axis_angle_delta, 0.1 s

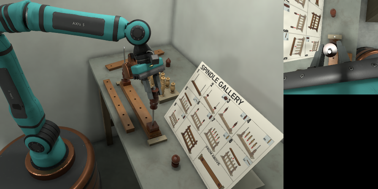R 582 -233 215, 19 -40 -90, -90 -43 0, 31. Camera 413 -865 718, 15 78 -61, 98 -19 0

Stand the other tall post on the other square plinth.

position: -0.1 0.0 -6.7; rotation: 0.50 -0.10 0.86 0.1; gripper: 2.1
